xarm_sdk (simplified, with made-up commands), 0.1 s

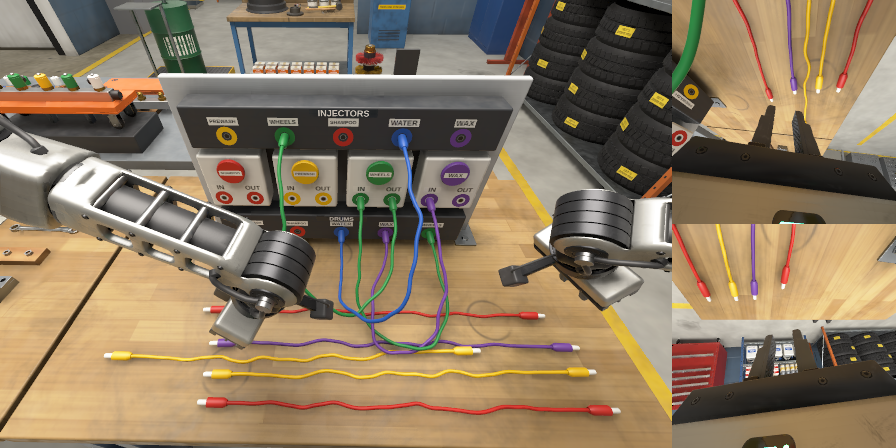R 376 -373 158, 19 -53 -83, 94 34 0, 25. L 341 150 129, 22 45 -87, -94 34 -5, 25. Base. Head 0 46. Camera 121 0 555, 70 0 -72, 0 -100 0
right.set_servo_cartesian([376.3, -373.0, 158.5, 179.7, 34.2, 109.6])
right.set_gripper_position(194)
left.set_servo_cartesian([340.7, 150.4, 129.2, -176.5, 29.9, -108.4])
left.set_gripper_position(195)
base.move(0.0, 0.0, 0.0)
head.move(0.0, 45.9)

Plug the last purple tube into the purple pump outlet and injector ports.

right.set_servo_cartesian([359.3, -394.3, 117.7, 180.4, 33.3, 101.0])
left.set_servo_cartesian([335.7, 178.2, 101.8, -179.0, 31.3, -102.2])
base.move(-0.2, 0.0, 0.0)
